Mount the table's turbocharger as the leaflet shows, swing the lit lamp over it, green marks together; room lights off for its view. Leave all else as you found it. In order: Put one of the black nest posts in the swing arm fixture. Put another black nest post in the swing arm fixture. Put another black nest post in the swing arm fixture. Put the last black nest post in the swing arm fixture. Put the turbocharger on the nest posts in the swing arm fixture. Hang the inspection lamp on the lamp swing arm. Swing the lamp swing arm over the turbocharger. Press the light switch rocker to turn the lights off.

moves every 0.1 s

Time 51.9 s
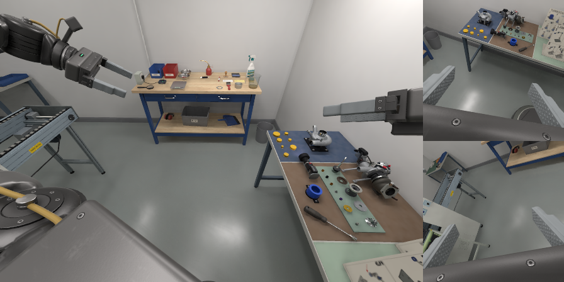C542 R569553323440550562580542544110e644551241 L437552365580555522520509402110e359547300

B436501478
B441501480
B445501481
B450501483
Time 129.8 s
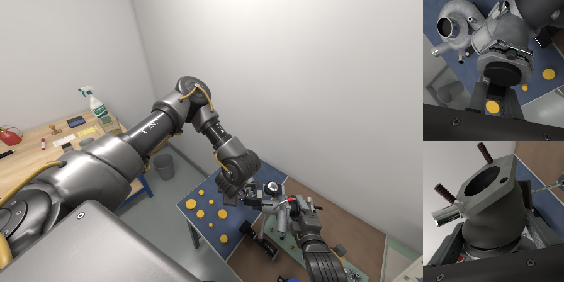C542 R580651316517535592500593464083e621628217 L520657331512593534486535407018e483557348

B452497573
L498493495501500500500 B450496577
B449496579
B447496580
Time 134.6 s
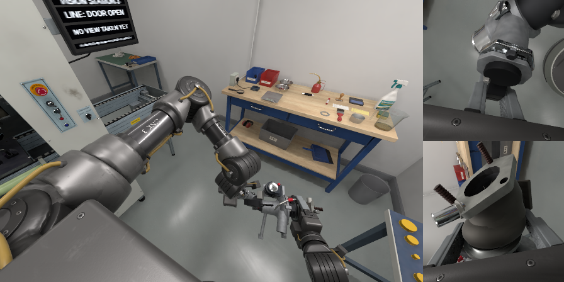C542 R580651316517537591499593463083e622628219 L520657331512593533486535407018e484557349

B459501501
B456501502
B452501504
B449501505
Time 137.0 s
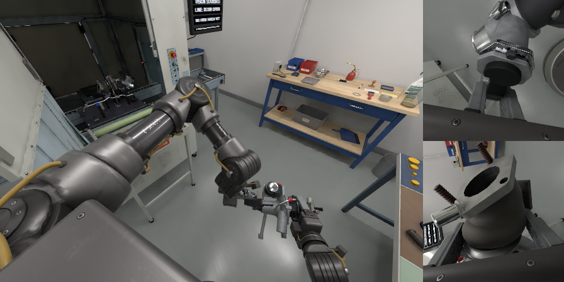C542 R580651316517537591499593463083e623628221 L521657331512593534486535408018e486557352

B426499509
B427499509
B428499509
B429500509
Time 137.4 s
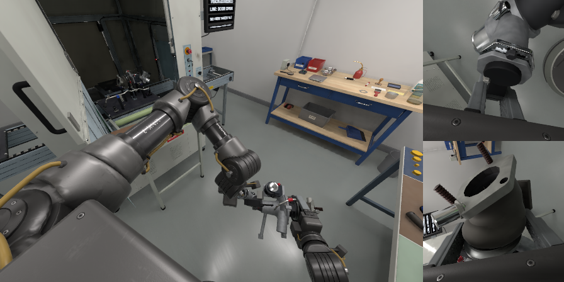C542 R580651316517537591499593463083e623628221 L520657331512593534486535407018e485557352

B431500508
B432499510
B434499510
B436499508
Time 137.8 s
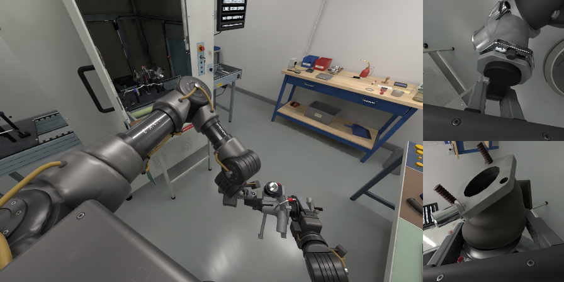C542 R580651316517537591499593463083e623628220 L520657331512593534486535408018e485557351

B439500507
B441500507
B443500508
B445499508
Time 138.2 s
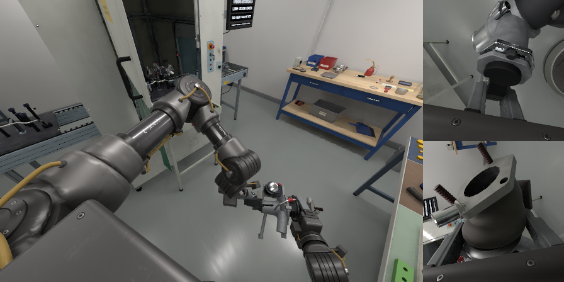C542 R580651316517537591499593463083e622628220 L520657332512593534486535408018e485557351

B447500508
B450500506
B453500506
B456500507
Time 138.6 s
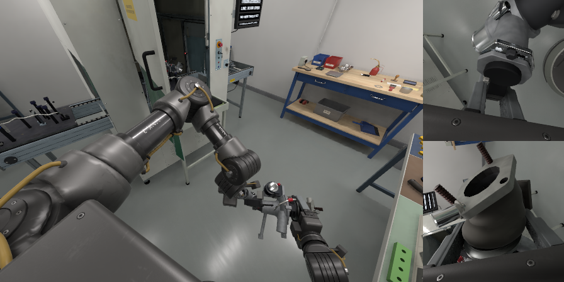C542 R580651316517537591499593463083e623628220 L521657332512593534486535408018e485557350

B459500506
B462500505
B466500505
B469500505
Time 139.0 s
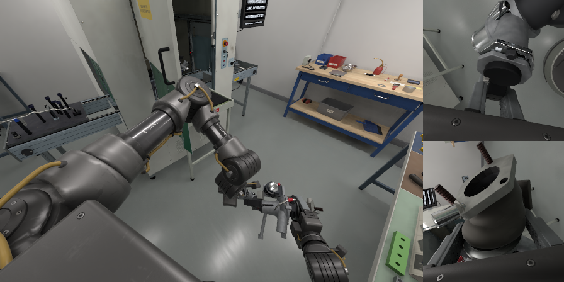C542 R580651316517537591499593463083e622628219 L521657332512593534486535408018e484557350

B472500504
B476500503
B480500503
B484500502
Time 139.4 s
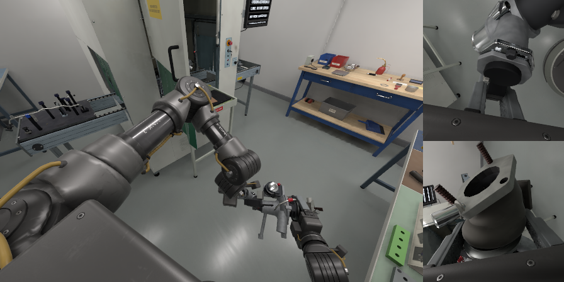C542 R580651316517537592499593463083e622628219 L521657332512593534486535408018e484557349

B487500502
B491500501
B494500500
hold
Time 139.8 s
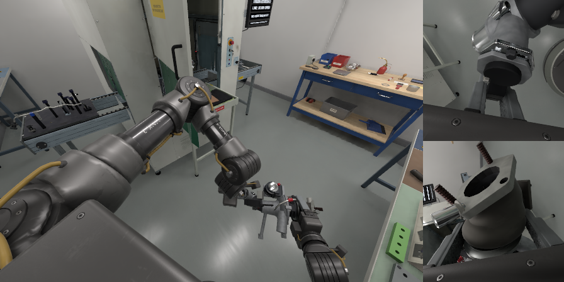C542 R580651316517537591499593463083e621628218 L521657332512593534486535408018e483557348

B498500494
B496500485
B492500475
R499490493 L499492494 B489500466
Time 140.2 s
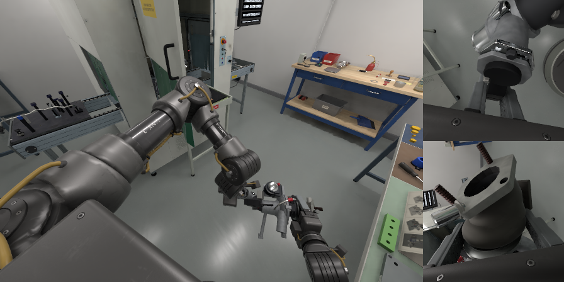C542 R580651315517537591499593463083e621628219 L520657331512593533486535407018e482557347

B486500458
B483501450
R498490493 B481501443
L498493496 B479501437
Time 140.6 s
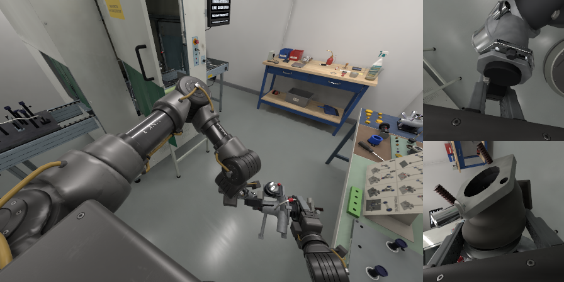C542 R580651315517537591499593463083e622628222 L521657331512593534486535408018e480557349

R498491495502500498500 L498493496 B477501431
B476501427
B474502424
B473502421
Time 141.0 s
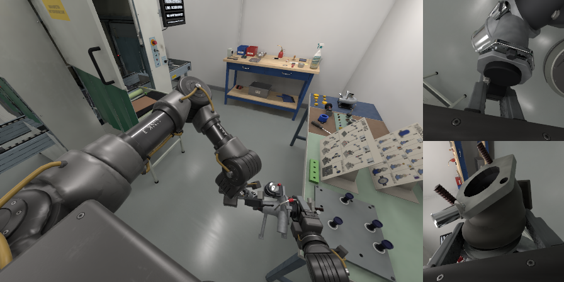C542 R580651315517537591498593463083e621628222 L521657331512593534486535408018e480557348

B473502420
B473502421
B473502421
B475502424
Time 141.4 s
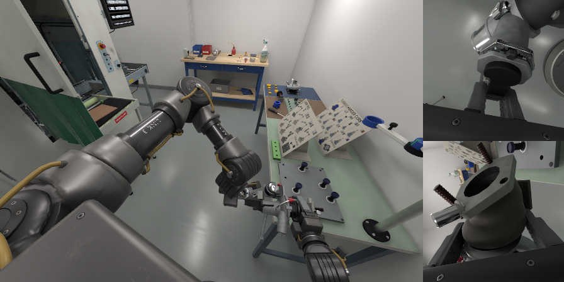C542 R580651315517537591498593463083e621628222 L521657331512593534486535408018e480557349

B476502428
B477502432
B479501439
B481501444
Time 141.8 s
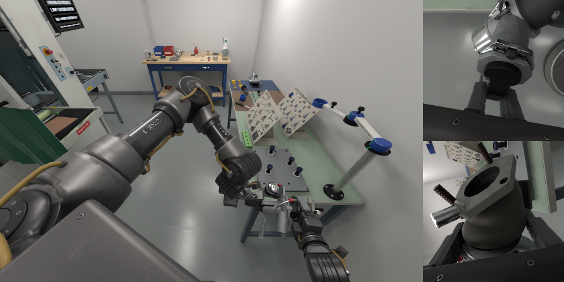C542 R580651315517536591498593463083e621628221 L521657331512593534486536408018e481557349

B483501451
R496491498 B486501458
B489501467
L497493498 B492500477
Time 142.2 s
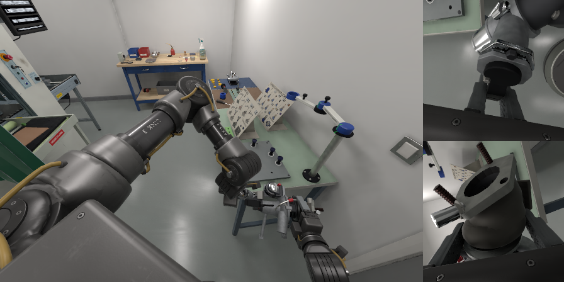C542 R580651316517536592499593463083e621628219 L521657332512593534486536408018e482557349

B495500486
R496491499 L496494498501499499500
L496494498
hold
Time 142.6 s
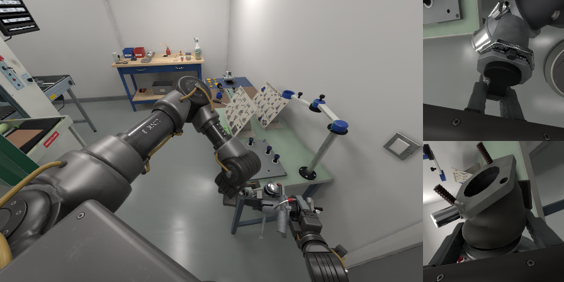C542 R580651316517536592499593463083e621628218 L520657332512593534486536408018e483557348

hold
hold
R497492495501499500500 L497492494
R493491500501495500500 L491491491501495500500e508492496
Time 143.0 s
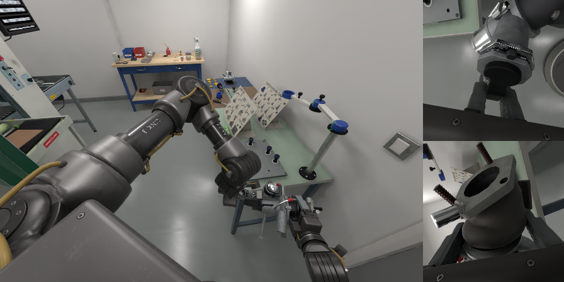C542 R580652316516537592498593463083e621628218 L520657331511593534487535407018e483557348

R490491507501491500500 L486491489501490500500e517486491
R488490510501489499500 L484491488501488500500e518486490
R488489510501489499500 L485490486501489500500e517489490
R487489509501488499500 L485490485501488501500e520482488
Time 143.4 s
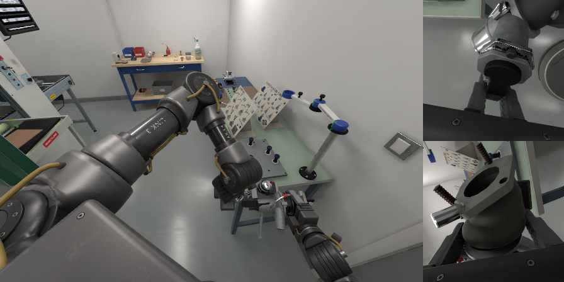C542 R575652322500538593502592462083e629618221 L514656327505594534502534406018e489553345

R487488509501488499500 L486490485501488501500e523477485
R487488508502488499500 L487490485502488501500e520487487
R487488508502488499500 L487490485502488501500e516490489
R487488508501488499500 L488490485501488501500e515490488
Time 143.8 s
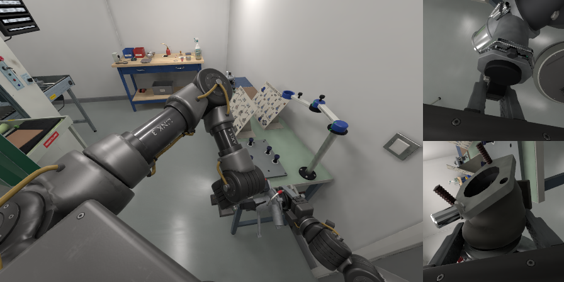C542 R570652328483538591507592462083e633610226 L509654322497594534518534408018e496549340

R487488509502489499500 L489490486501488501500
R486488509502489499500 L489490485501488501500
R486488508502488499500 L490490485501488501500
R486487508502488499500 L491490485501488501500e514487487
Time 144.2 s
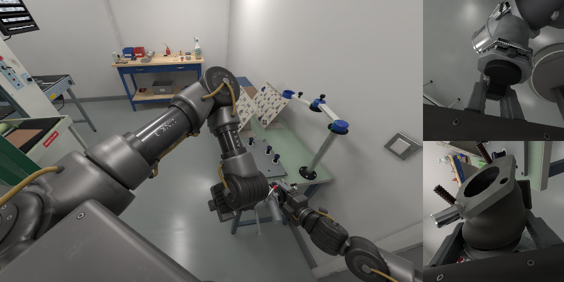C542 R565651333466539586512592463083e635605232 L506653317490594532533534412018e500548337

R486487508503489499500 L492489485502488501500e517482484
R486487508503489500500 L493489485502487501500e513485487
R486488507503488500500 L494490485501487502500e509489491
R486487508503488500500 L495490486501487501500e507490493
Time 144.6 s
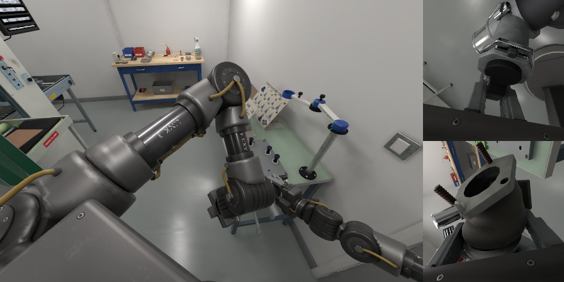C542 R559652338451538578516592465083e633601239 L503652312482594530547535419018e505544332

R485486509503489499500 L495490486501488501500
R484487508503489500500 L495491486501488501500
R484487508503489500500 L496491486501487501500
R484486508503489500500 L497490486501487501500
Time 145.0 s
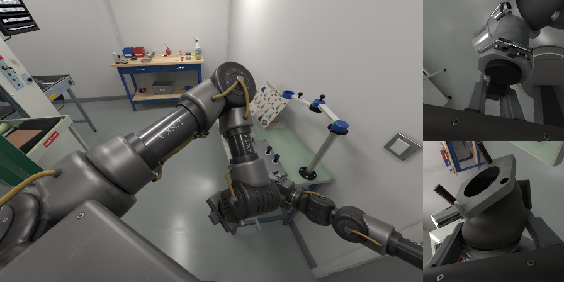C542 R553652343438539568521592467083e630599246 L503651307477594525560535428018e508544330

R485486507504489501500 L498490487501488502500
R484486507504488501500 L499490487501488502500
R484486507503488501500 L500491487501487501500
R484486507504489501500 L501491488501487501500
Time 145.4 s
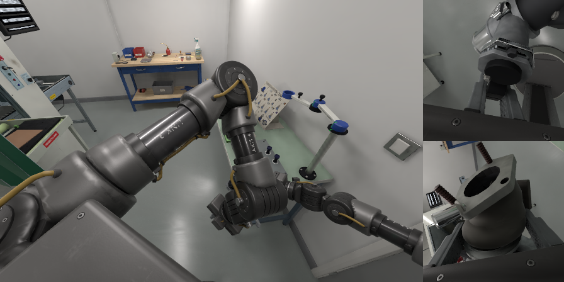C542 R546651347426537556525592471083e625597255 L503649303471593520571535439018e508543329

R484487506503489501500 L501491489501488501500
R483487505503489501500 L501491489501488501500
R483486505503489501500 L502491490501487502500
R483487505503489502500 L503490490501487502500
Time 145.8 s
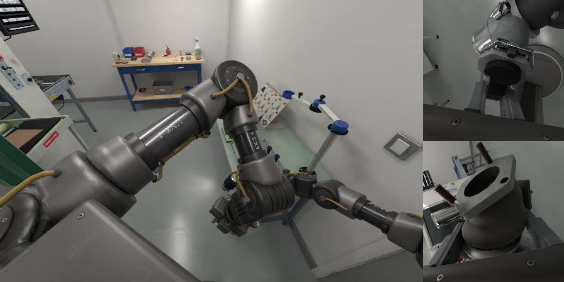C542 R539651350417536543528593476083e618595263 L505648299466593514580536452018e508543329

R484488504503488502500 L503491490501488502500
R484488504503488502500 L504491491501488502500
R484488504502489502500 L504491492501487502500
R483488503502489502500 L505491492501487501500
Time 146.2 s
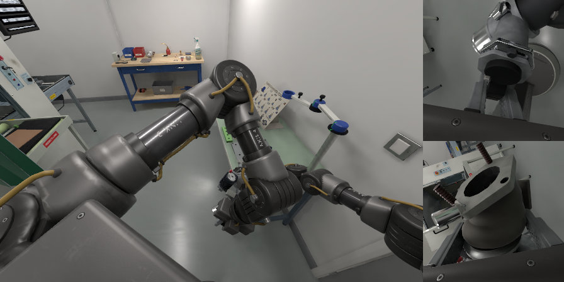C542 R532650353410534528530593481083e607594272 L507647297462592508586538466018e508543330

R483488502502489502500 L505492492501487501500
R485488502502489502500 L505492493501488501500
R487488501502491502500 L504492494501490501500
R492489499502495502500 L502493494501494501500
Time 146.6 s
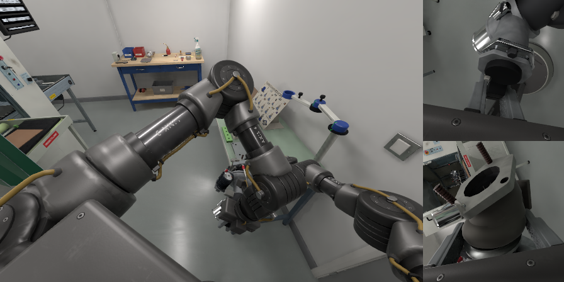C542 R526649355407533514531594485083e594593280 L510646296461592502590539480018e507543331

hold
hold
hold
hold
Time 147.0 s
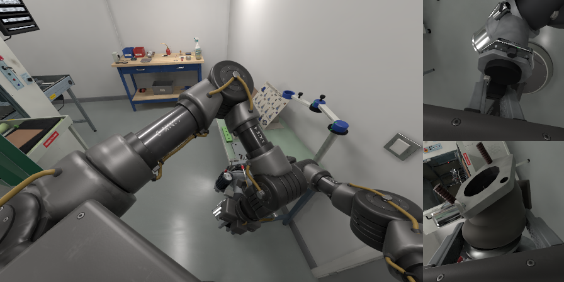C542 R526650355407533514531594485083e592593280 L510646296460592502590539480018e507543331

hold
R500489497
Re508498499 Le498495498
L499493496
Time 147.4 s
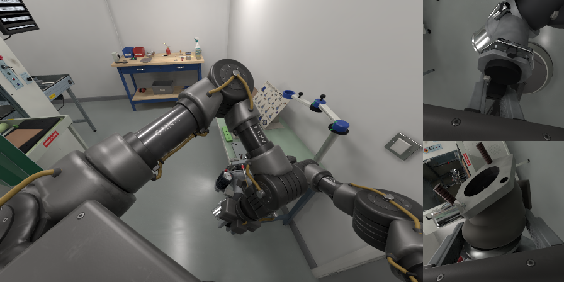C542 R526649355407533514531594485083e593592280 L510645296461592502590539480018e507542331

Re509500499 Le497496499
Re509501499 Le497496499
Re510502499 Le496497499
Re510502499 Le496497499
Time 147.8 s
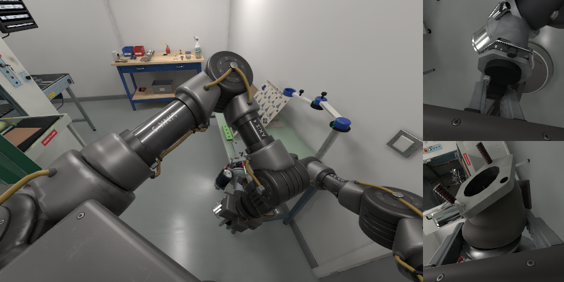C542 R526645355407533514531594485083e595589280 L510641296460592502590539480018e506538331

Re510502499 Le495498499
Re510503499 Le495497499
Re511504499 Le495497498
Re511504498 Le494498498
